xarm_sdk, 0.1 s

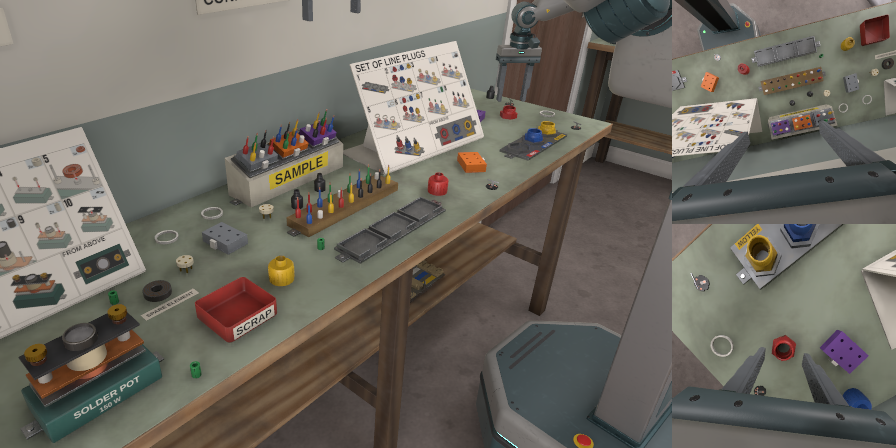R 605 -343 68, 0 0 -100, 64 77 0, 68. L 615 433 426, 0 0 -100, 0 100 0, 128. Base. Camera -352 1273 651, 64 -57 -52, -66 -75 0
right.set_servo_cartesian([604.7, -343.0, 67.8, 179.9, 0.1, 140.4])
right.set_gripper_position(452)
left.set_servo_cartesian([615.3, 432.9, 426.1, -179.9, -0.1, -180.0])
left.set_gripper_position(850)
base.move(0.0, 0.0, 0.0)

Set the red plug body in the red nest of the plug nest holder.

right.set_servo_cartesian([603.5, -342.4, 53.8, 179.9, 0.1, 140.4])
left.set_servo_cartesian([615.4, 433.0, 426.0, -180.0, 0.0, -180.0])
